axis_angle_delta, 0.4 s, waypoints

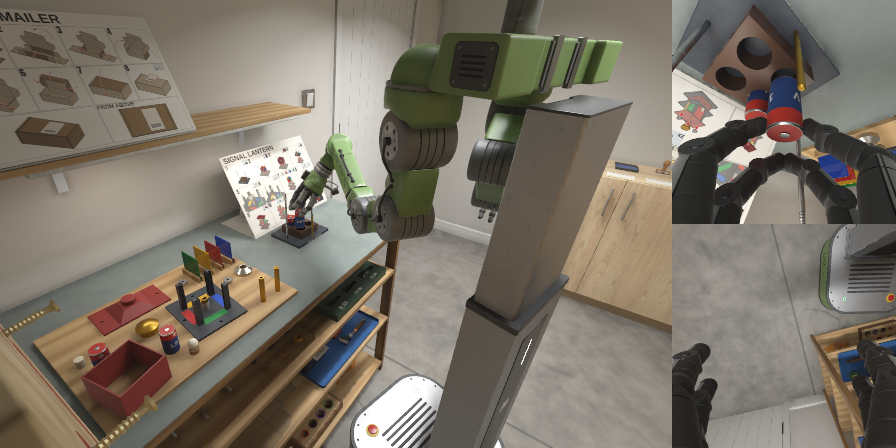R 164 -464 89, 0 0 -100, 0 100 0, 126, tips 18 -74 147, 18 74 147, -18 74 147, -18 -74 147. L 577 138 116, 28 48 -83, -86 51 1, 27, tips 18 22 146, 18 -21 146, -18 -4 146, -18 6 146. Base. Camera -306 734 635, 66 -58 -48, -65 -76 3

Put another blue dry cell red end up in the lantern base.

right position: 0.0 0.0 0.0; rotation: -0.57 -0.82 0.02 0.1
left position: 0.0 -0.2 -1.0; rotation: 0.80 -0.59 0.14 0.3; gripper: 1.2; thumb: 0.0 -1.6 -0.6; index: 0.0 2.3 -0.9; middle: 0.0 2.1 -1.2; ring: 0.0 -2.1 -1.2
base: 0.0 0.0 0.0
